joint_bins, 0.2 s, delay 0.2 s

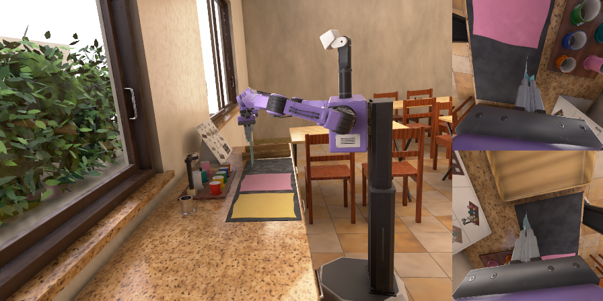R joints 93 27 107 69 -42 -138 -6, 598 -162 217, 0 0 -100, -99 -17 0, 2. L joints 111 15 77 70 -33 -110 8, 564 41 206, 0 0 -100, 99 17 -1, 3. Torso joints 788. Base. Camera 77 1702 543, 34 -91 -23, -94 -33 -10

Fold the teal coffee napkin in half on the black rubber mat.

128 131 127 134 129 129 130 5 129 130 128 133 128 130 130 15 128 128 128 128
